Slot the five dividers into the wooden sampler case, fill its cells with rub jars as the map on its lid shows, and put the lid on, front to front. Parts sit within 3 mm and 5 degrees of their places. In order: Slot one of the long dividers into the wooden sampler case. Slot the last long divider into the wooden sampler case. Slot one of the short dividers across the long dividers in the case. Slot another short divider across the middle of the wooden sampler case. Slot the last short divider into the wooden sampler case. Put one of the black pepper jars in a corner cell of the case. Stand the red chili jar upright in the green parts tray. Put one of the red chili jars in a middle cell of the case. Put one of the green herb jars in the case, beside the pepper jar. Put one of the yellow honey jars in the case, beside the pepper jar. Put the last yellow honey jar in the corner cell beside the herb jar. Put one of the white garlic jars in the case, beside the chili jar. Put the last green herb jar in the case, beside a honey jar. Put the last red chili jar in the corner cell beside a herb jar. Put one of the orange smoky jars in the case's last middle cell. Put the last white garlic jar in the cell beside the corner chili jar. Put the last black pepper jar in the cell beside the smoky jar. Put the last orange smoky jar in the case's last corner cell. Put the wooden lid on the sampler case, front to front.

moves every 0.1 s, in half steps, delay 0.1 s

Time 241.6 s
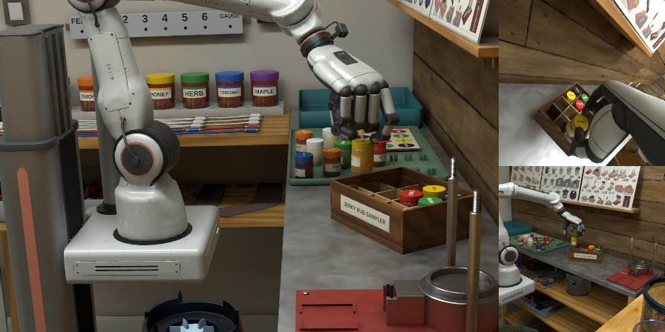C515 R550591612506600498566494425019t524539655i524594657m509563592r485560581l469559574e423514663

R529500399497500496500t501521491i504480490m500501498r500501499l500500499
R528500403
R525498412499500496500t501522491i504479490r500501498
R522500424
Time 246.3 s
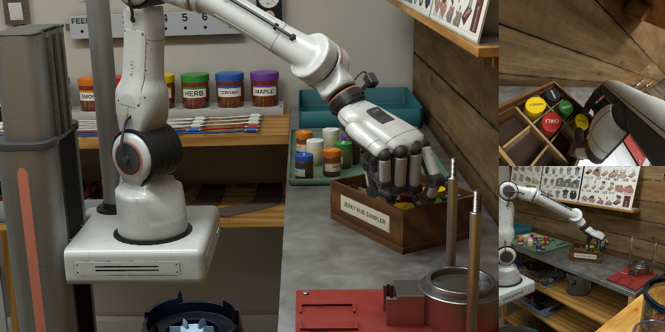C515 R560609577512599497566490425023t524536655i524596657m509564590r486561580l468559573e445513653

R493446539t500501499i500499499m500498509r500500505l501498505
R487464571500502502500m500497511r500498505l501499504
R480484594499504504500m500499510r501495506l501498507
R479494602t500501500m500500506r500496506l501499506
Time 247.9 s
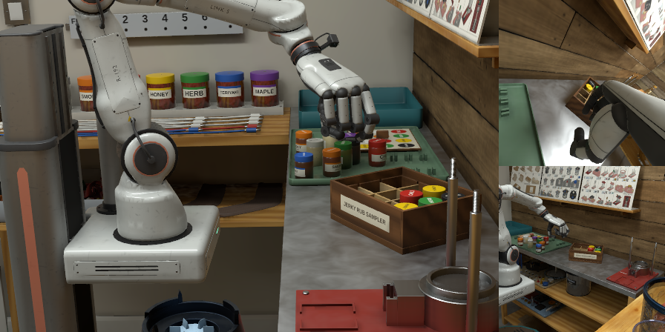C515 R544598656509599494558490419021t524537655i524596656m509562605r486557594l470556584e420515650

R481502604
R481502604503502504500
R481502602503502504500
R481502602503502506500
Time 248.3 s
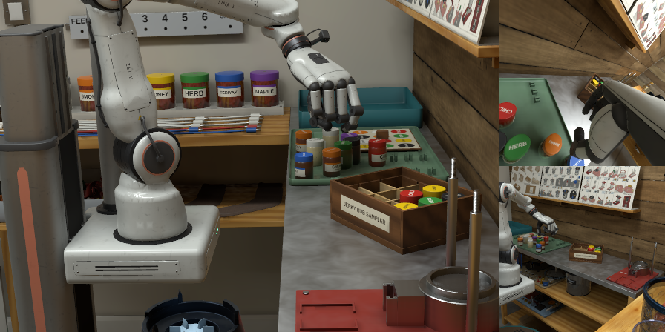C515 R540598678507600494556491418021t524537655i524596656m509562605r486557594l470556584e430513651

R481500602503504506500
R481500600
R483504591501502504500
R484510581
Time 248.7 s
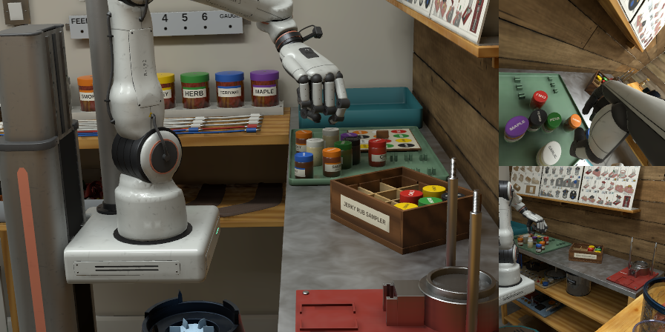C515 R535598700505600494554492416021t524537655i524596656m509562605r486557594l470556584e440512659

R488518561504502502500
R494526535504502502500
R496528518
R499522506
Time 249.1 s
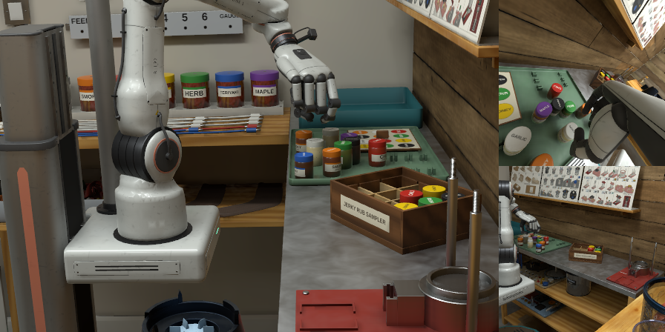C515 R533602711504600494553493415021t524537655i524596656m509562605r486557594l470556584e444513664

R500512498
hold
hold
hold
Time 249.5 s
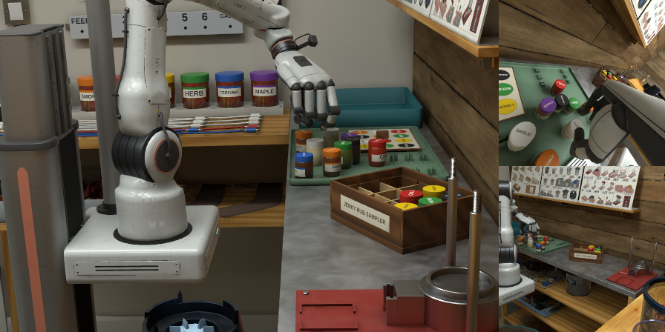C515 R533605712503600495553494415021t524537655i524596656m509562605r486557594l470556584e445513665

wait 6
R499498496
hold
hold
hold
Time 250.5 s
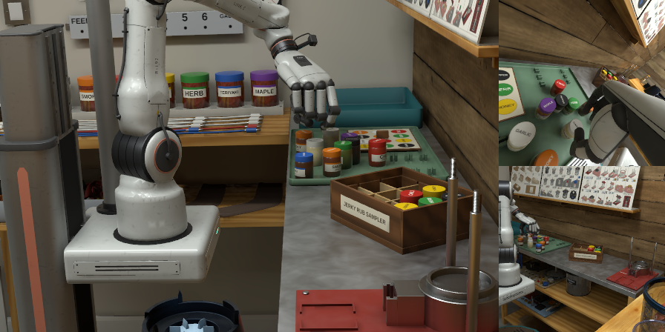C515 R533605712503600495553494415021t524537655i524596656m509562605r486557594l470556584e445513665

R498508498t500497500i500503500
R499518496
R497526496
R497530496
